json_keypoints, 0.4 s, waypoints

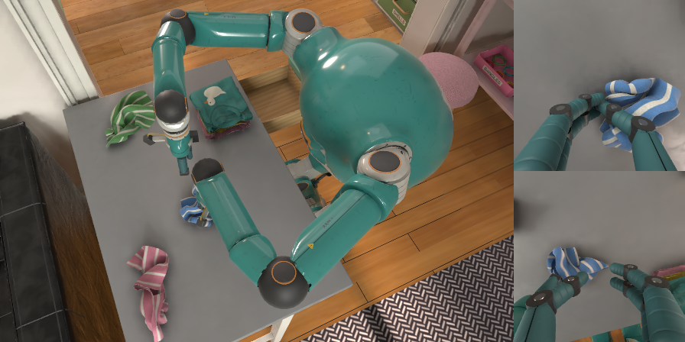R 498 -38 821, 0 0 -100, -21 -98 0, 30, tips 0 -24 146, 12 23 147, -12 23 147. L 458 91 721, -1 0 -100, 75 -67 -1, 0, tips 0 6 145, 12 -1 145, -12 -5 148. Base. Camera 516 537 1740, -18 -46 -87, -94 33 2
{"right": {"points": [497.5, -37.7, 940.9, 503.3, -13.5, 820.8, 492.8, -62.5, 820.9], "thumb": [0.0, -24.5, 145.5], "index": [11.5, 22.9, 146.9], "middle": [-11.5, 22.7, 146.6]}, "left": {"points": [458.9, 90.8, 841.0, 465.0, 84.3, 720.9, 450.1, 97.6, 721.1], "thumb": [0.0, 5.7, 144.9], "index": [11.5, -0.6, 145.0], "middle": [-11.5, -5.0, 147.6]}, "base": [0.0, 0.0, 0.000]}

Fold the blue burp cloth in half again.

{"right": {"points": [497.5, -37.7, 941.0, 503.4, -13.2, 821.0, 492.7, -62.8, 821.1], "thumb": [0.0, -24.3, 145.8], "index": [11.5, 23.0, 146.8], "middle": [-11.5, 23.8, 146.7]}, "left": {"points": [461.1, 99.2, 902.4, 467.2, 87.4, 782.7, 451.7, 100.0, 782.3], "thumb": [0.0, -18.2, 130.8], "index": [11.5, 13.8, 136.8], "middle": [-11.5, 17.0, 135.8]}}
